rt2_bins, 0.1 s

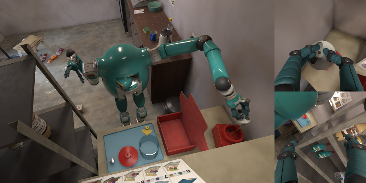R 2 -375 301, 97 5 -23, 22 -47 86, 126, tips 0 -75 146, 12 74 147, -12 74 147. L 606 550 342, 53 49 -69, 49 -84 -23, 12, tips 0 15 145, 12 -9 144, -12 -19 147. Base. Camera 849 -73 1132, -58 11 -81, 26 97 -6

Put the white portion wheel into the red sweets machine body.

0 128 128 128 128 128 128 0 128 128 128 128 128 128 128 128 128 135 131 125 128 128 129 255 128 130 129 128 127 128 128 127 129 128 128 128
